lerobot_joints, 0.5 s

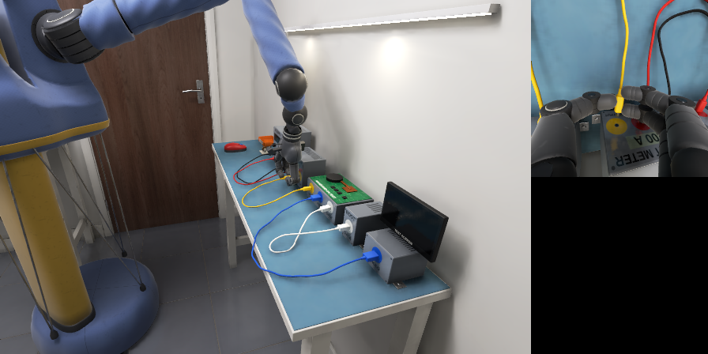R joints 118 39 117 101 58 14 82, 386 -837 39, 20 18 -96, 60 76 27, 5, tips 0 -15 158, 15 11 159, -15 14 160. Torso joints 719. Base. Camera -471 -1287 491, 77 48 -42, 53 -85 0
{"j1.pos": 118.3, "j2.pos": 39.1, "j3.pos": 117.2, "j4.pos": 100.8, "j5.pos": 57.8, "j6.pos": 13.6, "j7.pos": 81.9, "grip.pos": 3, "thumb_x.pos": 0.0, "thumb_y.pos": -15.0, "thumb_z.pos": 157.7, "index_x.pos": 15.2, "index_y.pos": 11.3, "index_z.pos": 159.0, "middle_x.pos": -15.2, "middle_y.pos": 13.5, "middle_z.pos": 159.5, "t1.pos": 719.4, "forward.pos": 0.0, "left.pos": 0.0, "turn_left.pos": 0.0}

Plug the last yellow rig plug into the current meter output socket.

{"j1.pos": 118.3, "j2.pos": 39.2, "j3.pos": 117.4, "j4.pos": 99.9, "j5.pos": 57.7, "j6.pos": 13.7, "j7.pos": 82.5, "grip.pos": 0, "thumb_x.pos": 0.0, "thumb_y.pos": 5.9, "thumb_z.pos": 143.4, "index_x.pos": 15.2, "index_y.pos": -4.8, "index_z.pos": 149.4, "middle_x.pos": -15.2, "middle_y.pos": -5.5, "middle_z.pos": 148.8, "t1.pos": 719.4, "forward.pos": 0.0, "left.pos": 0.1, "turn_left.pos": 0.0}
